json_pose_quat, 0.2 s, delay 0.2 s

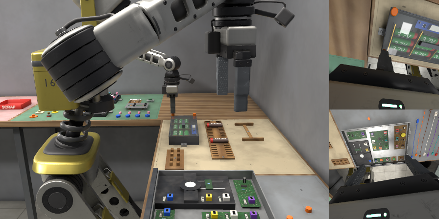R 330 -399 315, 0 0 -100, 0 -100 0, 110. L 297 398 62, 0 0 -100, -13 -99 0, 0. Base. Camera 177 -937 449, 6 96 -27, 100 -7 -3
{"right": {"position": [0.330, -0.399, 0.315], "rotation": [0.000, -1.000, 0.000, 0.000], "gripper": 0.110}, "left": {"position": [0.297, 0.398, 0.062], "rotation": [0.001, -0.998, 0.066, 0.001], "gripper": 0.000}, "base": [0.000, 0.000, 0.000]}

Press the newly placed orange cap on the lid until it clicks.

{"left": {"position": [0.297, 0.398, 0.050]}}
